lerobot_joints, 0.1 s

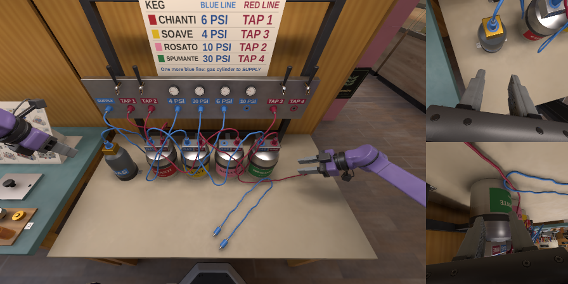R joints 56 80 106 87 118 66 71, 518 -372 156, 28 69 -67, -95 30 -9, 38. L joints 75 97 118 106 70 99 -44, 456 477 329, 31 -15 -94, -42 -91 1, 38. Torso joints 764. Base. Head 1 48. Camera 129 1 738, 67 1 -74, 1 -100 0
{"right_j1.pos": 55.9, "right_j2.pos": 79.6, "right_j3.pos": 105.8, "right_j4.pos": 86.9, "right_j5.pos": 118.2, "right_j6.pos": 66.0, "right_j7.pos": 70.9, "right_grip.pos": 41, "left_j1.pos": 74.9, "left_j2.pos": 97.0, "left_j3.pos": 117.7, "left_j4.pos": 106.1, "left_j5.pos": 70.4, "left_j6.pos": 98.9, "left_j7.pos": -44.5, "left_grip.pos": 41, "t1.pos": 764.1, "forward.pos": 0.0, "left.pos": 0.0, "turn_left.pos": 0.0, "pan.pos": 0.6, "tilt.pos": 48.0}

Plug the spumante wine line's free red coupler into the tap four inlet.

{"right_j1.pos": 60.7, "right_j2.pos": 78.7, "right_j3.pos": 102.0, "right_j4.pos": 89.9, "right_j5.pos": 96.6, "right_j6.pos": 65.6, "right_j7.pos": 79.6, "right_grip.pos": 41, "left_j1.pos": 74.9, "left_j2.pos": 96.9, "left_j3.pos": 117.7, "left_j4.pos": 106.1, "left_j5.pos": 70.4, "left_j6.pos": 98.9, "left_j7.pos": -44.5, "left_grip.pos": 41, "t1.pos": 764.1, "forward.pos": 0.0, "left.pos": 0.0, "turn_left.pos": 0.0, "pan.pos": 0.6, "tilt.pos": 48.0}
